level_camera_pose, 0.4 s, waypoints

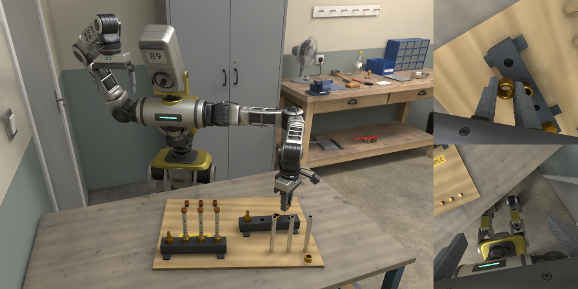R -347 297 1062, 0 100 0, -99 0 15, 110. L 238 673 905, 0 100 0, -64 0 -77, 21. Base. Camera 770, 0 43 90, 100 1 0
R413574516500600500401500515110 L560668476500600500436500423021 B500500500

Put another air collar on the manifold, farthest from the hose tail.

L564669473500600500436500423000
